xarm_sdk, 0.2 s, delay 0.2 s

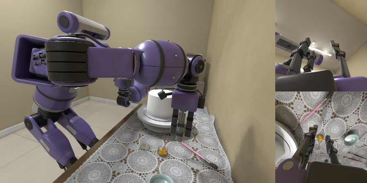R 672 -112 108, -1 0 -100, 0 -100 0, 34. L 340 86 367, 0 0 100, 62 78 0, 62. Camera 684 -588 391, -35 90 -27, 93 37 3
right.set_servo_cartesian([672.4, -112.2, 108.2, 179.9, 0.7, -0.2])
right.set_gripper_position(225)
left.set_servo_cartesian([340.1, 86.5, 367.2, -0.2, 0.1, -38.6])
left.set_gripper_position(411)

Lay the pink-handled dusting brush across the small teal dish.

right.set_servo_cartesian([739.7, -79.8, 101.8, 179.8, 0.2, -35.5])
left.set_servo_cartesian([340.1, 86.8, 367.2, -0.1, 0.1, -38.4])
left.set_gripper_position(407)
